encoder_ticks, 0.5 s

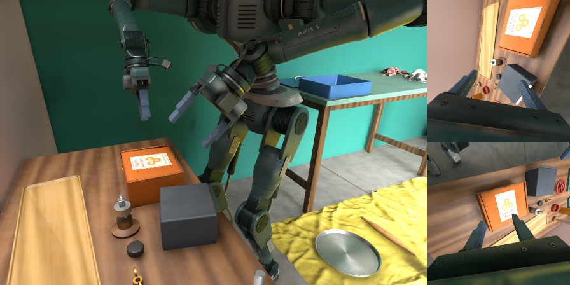R joints 98 24 -119 101 -88 39 93, 457 -3 178, 13 40 -91, 28 86 42, 57. L joints 91 71 -117 127 32 -40 -24, 465 235 202, 66 -25 -71, -68 22 -70, 90. Torso joints 431. Base. Camera 779 683 413, -59 -70 -40, -77 64 0
3165,2324,697,3197,1047,2490,3102,57,3086,2855,721,3495,2413,1592,1774,90,431,0,0,2048

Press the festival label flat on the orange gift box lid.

3173,2344,699,3209,1054,2497,3090,90,3086,2855,721,3495,2413,1591,1774,90,431,0,0,2048
